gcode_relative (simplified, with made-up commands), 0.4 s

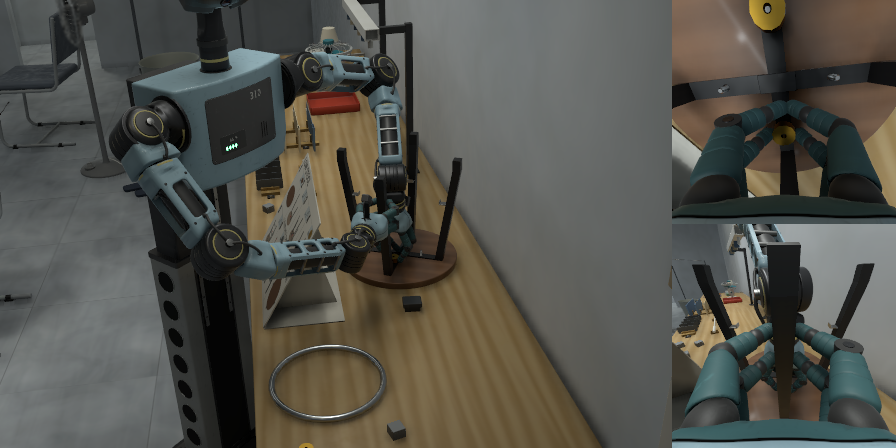R 300 249 219, -31 95 0, 95 31 1, 15, tips 19 -15 131, 19 16 130, -19 16 130, -19 -16 130. L 269 346 45, -2 8 -100, 98 20 0, 0, tips 19 9 128, 19 -4 126, -19 -19 131, -19 19 131. Base. Camera 1266 -1073 1025, -57 68 -46, 78 62 -5

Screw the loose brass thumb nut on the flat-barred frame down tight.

T1 G91 G1 X0.0 Y0.0 Z0.0 A0.0 B0.0 C0.0 S0.2
T2 G91 G1 X9.9 Y-3.6 Z-0.3 A0.1 B-0.3 C-35.0 S7.6
T2 M100 (thumb) 0.0 9.3 3.3
T2 M100 (index) 0.0 -13.8 5.4
T2 M100 (middle) 0.0 -13.3 5.8
T2 M100 (ring) 0.0 13.5 5.7
